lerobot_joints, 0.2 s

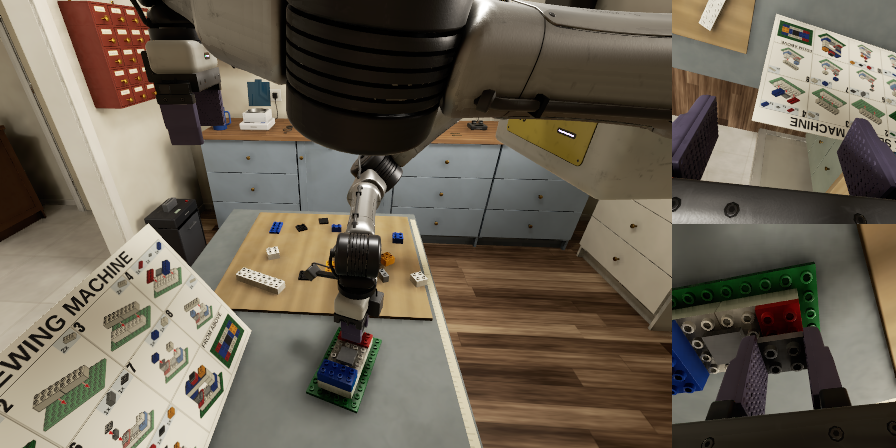R joints 46 7 -85 89 46 -89 -75, 387 71 57, 0 0 -100, -40 -92 0, 31. L joints 93 14 -78 70 88 -103 56, 614 49 442, 0 0 -100, 0 100 0, 94. Torso joints 480. Base. Camera 437 516 549, -3 -86 -50, -100 3 0
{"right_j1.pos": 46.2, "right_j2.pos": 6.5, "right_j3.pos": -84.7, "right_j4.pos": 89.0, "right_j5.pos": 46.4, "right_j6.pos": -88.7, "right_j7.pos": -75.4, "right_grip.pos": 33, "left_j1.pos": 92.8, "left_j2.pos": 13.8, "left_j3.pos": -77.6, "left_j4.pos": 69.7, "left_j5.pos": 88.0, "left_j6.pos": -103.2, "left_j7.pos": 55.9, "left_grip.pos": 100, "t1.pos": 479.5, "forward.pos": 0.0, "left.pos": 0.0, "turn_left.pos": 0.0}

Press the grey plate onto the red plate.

{"right_j1.pos": 45.9, "right_j2.pos": 6.4, "right_j3.pos": -84.9, "right_j4.pos": 88.4, "right_j5.pos": 46.1, "right_j6.pos": -88.1, "right_j7.pos": -75.6, "right_grip.pos": 1, "left_j1.pos": 92.8, "left_j2.pos": 13.8, "left_j3.pos": -77.6, "left_j4.pos": 69.7, "left_j5.pos": 88.0, "left_j6.pos": -103.2, "left_j7.pos": 55.9, "left_grip.pos": 100, "t1.pos": 479.5, "forward.pos": 0.0, "left.pos": 0.0, "turn_left.pos": 0.0}
